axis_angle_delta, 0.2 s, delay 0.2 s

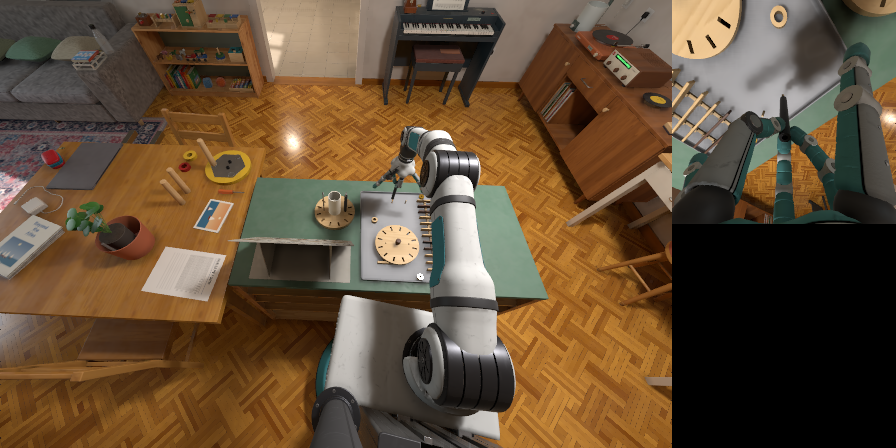R 764 80 153, 0 0 -100, 100 6 0, 8, tips 0 -11 145, 98 -32 141, 8 9 146, -7 10 146, -107 -35 133. Base. Camera 11 201 995, 50 10 -86, 20 -98 0

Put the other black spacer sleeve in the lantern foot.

position: -2.6 6.5 6.0; rotation: -0.28 -0.09 0.96 1.4; gripper: 0.0; thumb: 0.0 1.7 -1.1; index: 0.4 -0.1 -0.3; middle: -1.0 -1.0 -0.8; ring: 1.0 -1.3 -1.0; little: 0.0 0.0 0.0
